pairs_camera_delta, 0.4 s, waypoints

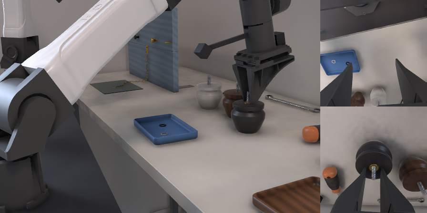R 185 -20 765, 23 91 34, -34 -25 91, 25. L -125 -131 850, 8 96 26, -30 -22 93, 75. Camera 268, -3 -96 -27

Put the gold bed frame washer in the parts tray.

R: position x=+0 y=+0 z=+0 rotation rx=+0.1 ry=+0.0 rz=-0.1 grip=-14 | L: position x=+0 y=+0 z=+0 rotation rx=-0.6 ry=+0.2 rz=+0.1
